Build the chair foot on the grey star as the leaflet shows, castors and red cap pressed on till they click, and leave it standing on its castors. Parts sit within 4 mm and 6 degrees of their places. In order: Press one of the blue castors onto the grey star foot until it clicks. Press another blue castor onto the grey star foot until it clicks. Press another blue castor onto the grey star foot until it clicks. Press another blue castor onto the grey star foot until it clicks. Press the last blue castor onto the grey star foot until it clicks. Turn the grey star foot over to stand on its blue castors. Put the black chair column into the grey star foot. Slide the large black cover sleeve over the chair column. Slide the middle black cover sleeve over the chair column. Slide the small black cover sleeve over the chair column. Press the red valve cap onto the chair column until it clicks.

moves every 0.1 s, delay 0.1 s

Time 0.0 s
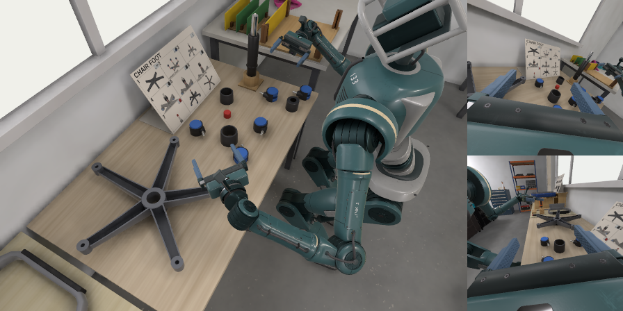C552 R552666503445506417417483553110e639703522 L488668384462507592591488539110e577692319

hold
B500501500
B500504501
B501509501
B502513502
B502517502
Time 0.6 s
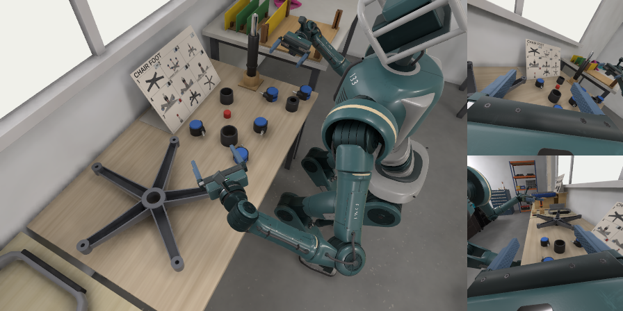C552 R551666501445506417417483553110e638703521 L487668382462507592591488539110e576692318

B502521503
B503525503
B503528504
B503531504
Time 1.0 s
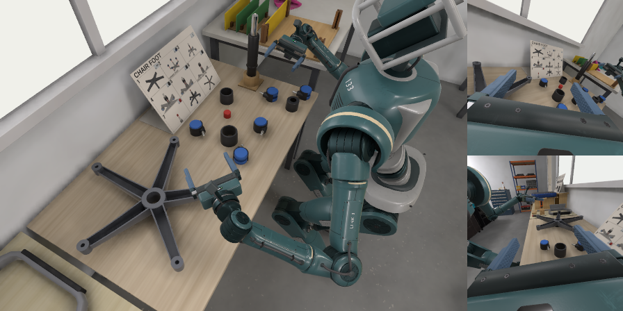C552 R545666494446506416417483553110e632703514 L482668375461507592591488540110e572692311

B504533505
B504536505
B504537505
B504539505
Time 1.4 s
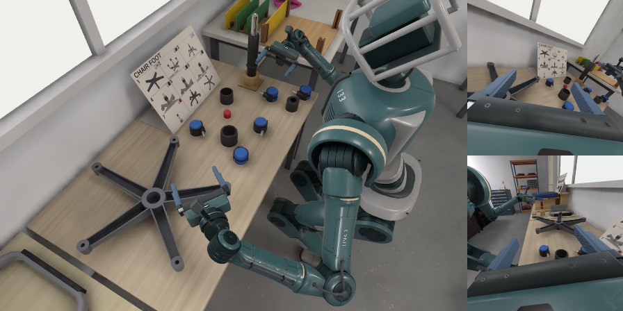C552 R536666482447506415416483552110e623703503 L474668362460507591590488541110e565692299

B504539505
B504540506
B504539506
B505539505
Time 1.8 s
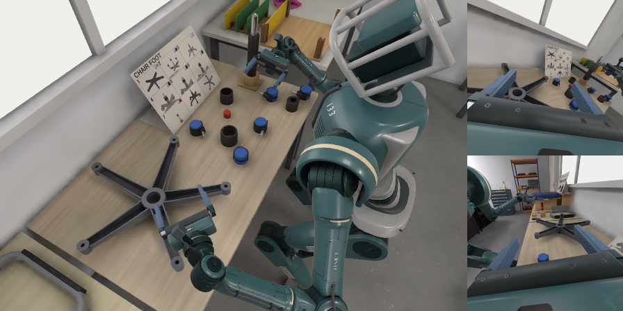C552 R525666467448506415415483550110e612703490 L465668346458507591590488542110e557692285

B505537505
B504536505
B503534505
B503531504
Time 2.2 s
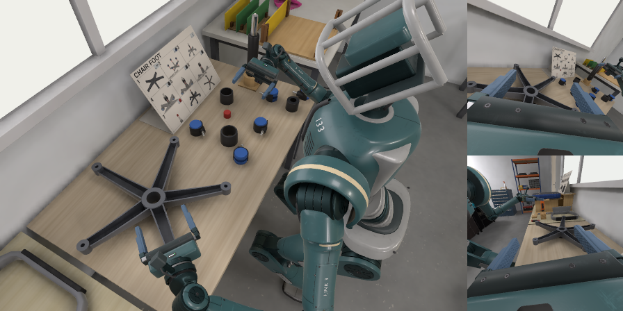C552 R514666453450506414414483549110e601703477 L457668331457507590589488544110e549692272

B503528504
B503525503
B503522503
B502517502
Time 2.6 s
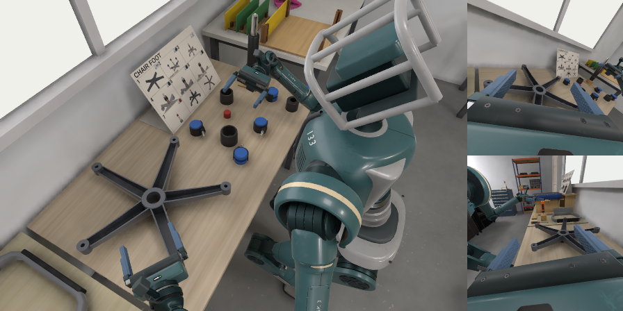C552 R507666442450506413414483548110e593703467 L450668320456507589589488545110e544692261

B501513502
B501509501
hold
hold
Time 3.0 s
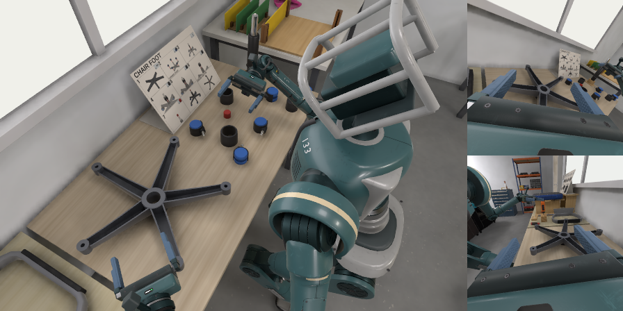C552 R503666437451506413414483548110e589703462 L447668314455507589588488545110e541692256

hold
hold
hold
hold
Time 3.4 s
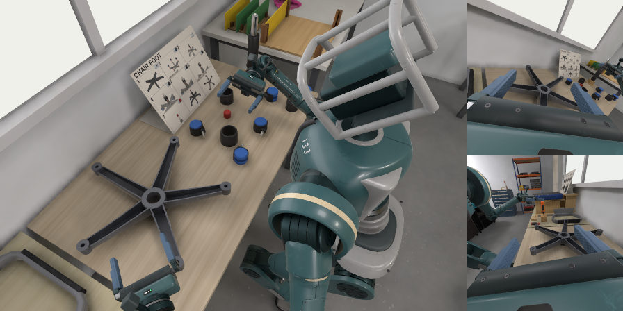C552 R503666437451506413414483548110e589703462 L447668314455507589588488545110e541692256

hold
L499500501499500501500
L496500502498499503500
L492500505497498506500
L488499507495497509500
L483498509493495512500
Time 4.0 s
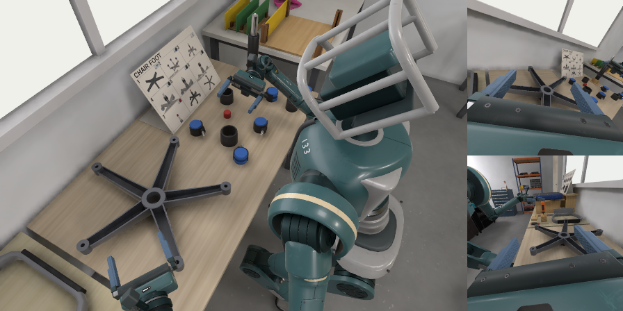C552 R503666437451506413414483548110e589703462 L445668315453508588588495547110e539692256

L480497511492494516500e488499500
L477496513490493519500
L475494514487492523500
L473491515485491527500
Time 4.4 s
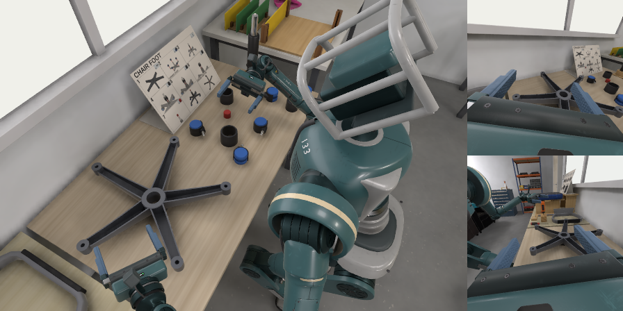C552 R503666437451506413414483548110e589703462 L436667320444507583582522553110e534692256

L472488515484490530500
L472486515482489533500e480500505
L473484515480488535500e480499506
L475483515479487537500e480502509
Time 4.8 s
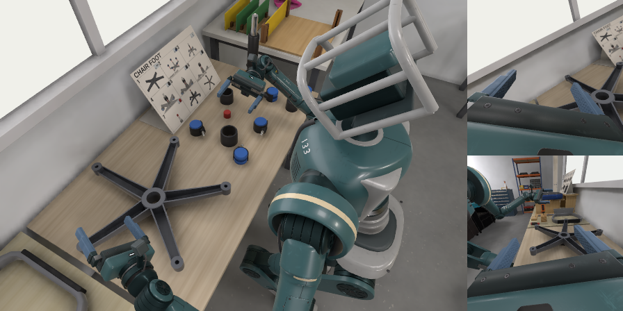C552 R503666437451506413414483548110e589703462 L424662327432499573554567552110e526693258

L477482516478487539500e480504512
L480482518476486540500
L484480521475485542500
L489479525474484543500
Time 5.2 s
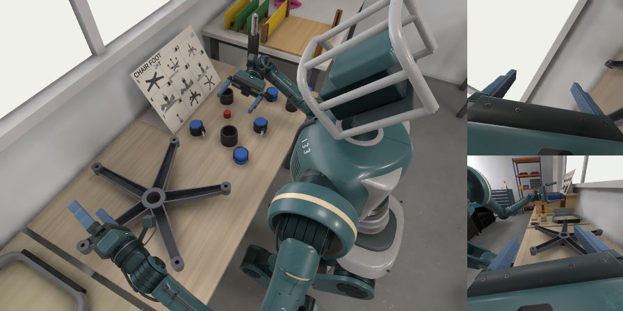C552 R503666437451506413414483548110e589703462 L415654334425480562498596528110e517694263

L494478529472484544500
L500477533471483546500
L507476536471482548500
L513478539471481549500
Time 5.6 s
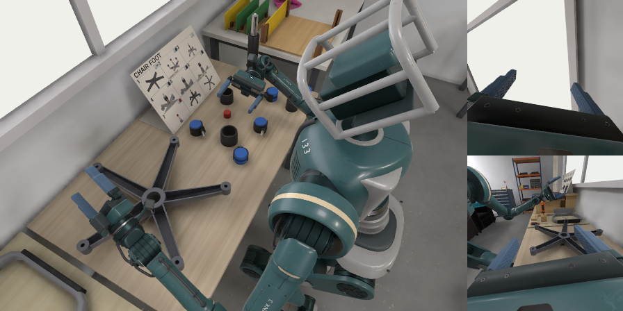C552 R503666437451506413414483548110e589703462 L413645347432456559436575482110e508695271

L517481540470481550500
L520486540470480551500
L523491540471480552500
L524498541472480553500
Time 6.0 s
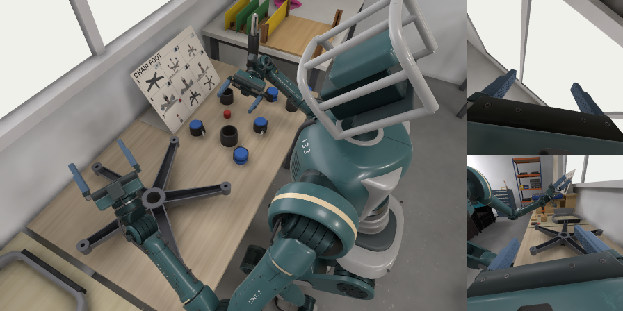C552 R503666437451506413414483548110e589703462 L421637364454440565418500443110e499695279

L524505540473481553500e485495514
L523512539474482553500e486495513
L522519537475484553500e486494511
L521525536476486553500e487493510
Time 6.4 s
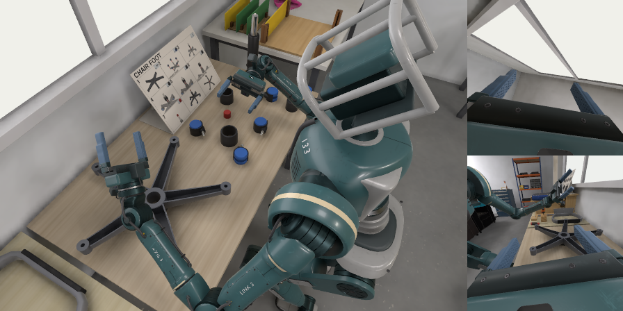C552 R503666437451506413414483548110e589703462 L431640381481443580465427441110e492693285

L519530534477489551500e488492509
L516534531478492550500e488491509
L513539527479494548500e488491508
L510541523480497546500e489492508
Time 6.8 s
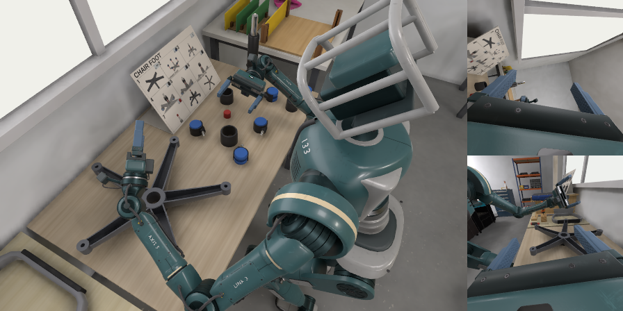C552 R503666437451506413414483548110e589703462 L438653394504467594536412468110e487690289

L507541518481500543500
L503541514482502540500
L500540509484503537500
L499537506485504534500e494494507
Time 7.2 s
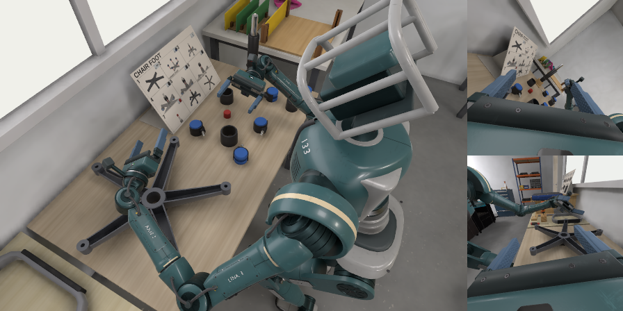C552 R503666437451506413414483548110e589703462 L441671402515499599582444487110e483687292

L497534503486504530500e495495506
L496530501487505526500e494494505
L495527499488505522500e494494504
L494522498490504518500e496496504
